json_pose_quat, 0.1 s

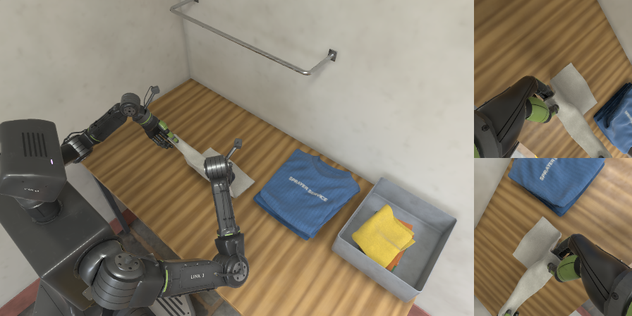R 511 -53 1014, 22 82 -52, 31 -57 -77, 0, tips 14 42 122, 20 57 124, 3 58 125, -13 54 122, -28 55 110. L 510 164 1008, 21 -82 -53, -30 -57 77, 0, tips 15 -43 123, 22 -57 125, 5 -56 125, -13 -52 121, -28 -53 109. Base. Camera 26 -589 1924, 48 43 -76, 67 -75 0
{"right": {"position": [0.511, -0.053, 1.014], "rotation": [0.458, -0.868, -0.086, -0.173], "gripper": 0.000, "thumb": [0.014, 0.042, 0.122], "index": [0.020, 0.057, 0.124], "middle": [0.003, 0.058, 0.125], "ring": [-0.013, 0.054, 0.122], "little": [-0.028, 0.055, 0.110]}, "left": {"position": [0.510, 0.164, 1.008], "rotation": [0.457, 0.870, -0.084, 0.166], "gripper": 0.000, "thumb": [0.015, -0.043, 0.123], "index": [0.022, -0.057, 0.125], "middle": [0.005, -0.056, 0.125], "ring": [-0.013, -0.052, 0.121], "little": [-0.028, -0.053, 0.109]}, "base": [0.000, 0.000, 0.000]}

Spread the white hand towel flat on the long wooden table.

{"right": {"position": [0.492, -0.053, 0.995], "rotation": [0.459, -0.870, -0.079, -0.159], "thumb": [0.017, 0.054, 0.117], "index": [0.021, 0.050, 0.122], "middle": [0.004, 0.053, 0.123], "little": [-0.027, 0.055, 0.110]}, "left": {"position": [0.490, 0.165, 0.987], "rotation": [0.457, 0.873, -0.078, 0.148], "thumb": [0.017, -0.056, 0.117], "index": [0.021, -0.046, 0.121], "middle": [0.005, -0.052, 0.123]}}
